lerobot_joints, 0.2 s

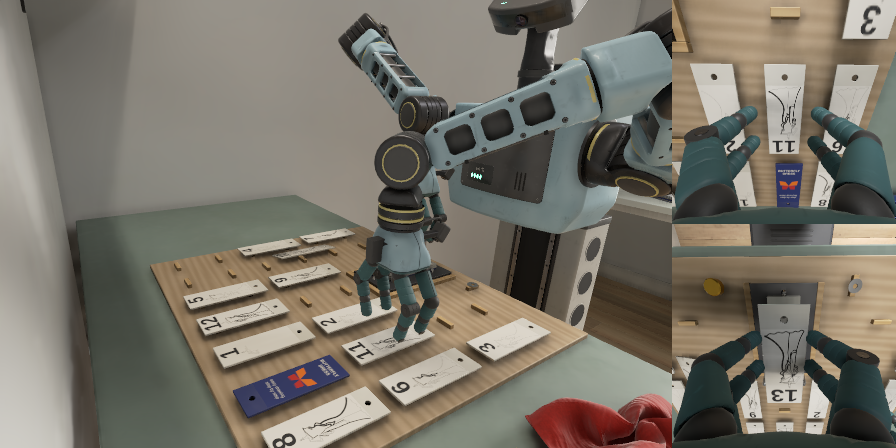R joints 140 19 -120 126 -53 59 173, 309 -36 101, 0 0 -100, -1 100 0, 44, tips 19 -30 131, 19 30 131, -19 30 131, -19 -30 131. L joints 125 25 -133 95 -58 64 141, 493 133 59, 0 0 -100, -1 100 0, 55, tips 19 36 131, 19 -36 131, -19 -35 131, -19 36 131. Torso joints 581. Base. Camera 837 515 357, -51 -80 -31, -85 53 3
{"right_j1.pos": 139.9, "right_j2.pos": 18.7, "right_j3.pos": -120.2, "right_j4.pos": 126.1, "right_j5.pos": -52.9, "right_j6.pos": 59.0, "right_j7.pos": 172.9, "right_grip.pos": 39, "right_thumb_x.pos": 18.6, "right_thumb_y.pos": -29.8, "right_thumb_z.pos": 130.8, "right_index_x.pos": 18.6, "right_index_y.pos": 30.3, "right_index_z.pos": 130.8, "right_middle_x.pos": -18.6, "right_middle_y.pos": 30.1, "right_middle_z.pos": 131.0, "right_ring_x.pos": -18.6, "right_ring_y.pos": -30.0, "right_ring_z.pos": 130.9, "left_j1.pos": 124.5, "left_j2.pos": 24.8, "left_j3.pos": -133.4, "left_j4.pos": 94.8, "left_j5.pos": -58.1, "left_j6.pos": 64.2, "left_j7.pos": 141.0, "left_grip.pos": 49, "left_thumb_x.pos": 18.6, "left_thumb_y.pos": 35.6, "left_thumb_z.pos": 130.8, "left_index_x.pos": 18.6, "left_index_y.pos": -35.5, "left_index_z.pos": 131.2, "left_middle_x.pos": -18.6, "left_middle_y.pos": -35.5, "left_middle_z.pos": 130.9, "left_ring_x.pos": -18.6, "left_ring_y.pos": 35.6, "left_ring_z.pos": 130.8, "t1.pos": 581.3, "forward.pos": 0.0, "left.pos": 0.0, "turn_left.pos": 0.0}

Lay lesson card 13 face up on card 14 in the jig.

{"right_j1.pos": 139.8, "right_j2.pos": 18.5, "right_j3.pos": -120.4, "right_j4.pos": 126.1, "right_j5.pos": -53.1, "right_j6.pos": 58.7, "right_j7.pos": 173.1, "right_grip.pos": 26, "right_thumb_x.pos": 18.6, "right_thumb_y.pos": -25.8, "right_thumb_z.pos": 130.1, "right_index_x.pos": 18.6, "right_index_y.pos": 22.4, "right_index_z.pos": 129.2, "right_middle_x.pos": -18.6, "right_middle_y.pos": 22.1, "right_middle_z.pos": 129.3, "right_ring_x.pos": -18.6, "right_ring_y.pos": -22.3, "right_ring_z.pos": 129.8, "left_j1.pos": 124.5, "left_j2.pos": 24.8, "left_j3.pos": -133.4, "left_j4.pos": 94.8, "left_j5.pos": -58.1, "left_j6.pos": 64.2, "left_j7.pos": 141.0, "left_grip.pos": 49, "left_thumb_x.pos": 18.6, "left_thumb_y.pos": 35.8, "left_thumb_z.pos": 130.9, "left_index_x.pos": 18.6, "left_index_y.pos": -35.9, "left_index_z.pos": 131.2, "left_middle_x.pos": -18.6, "left_middle_y.pos": -35.8, "left_middle_z.pos": 131.0, "left_ring_x.pos": -18.6, "left_ring_y.pos": 35.9, "left_ring_z.pos": 130.9, "t1.pos": 581.3, "forward.pos": 0.0, "left.pos": 0.0, "turn_left.pos": 0.0}
